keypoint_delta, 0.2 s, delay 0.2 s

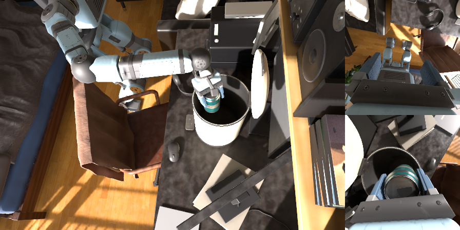R 45 795 395, 22 88 -42, -88 0 -47, 64. L -134 587 1040, 0 100 0, -11 0 -99, 94. Camera 1237, -12 92 38, 99 13 0

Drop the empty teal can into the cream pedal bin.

R535543544498498496508498501 L500500500
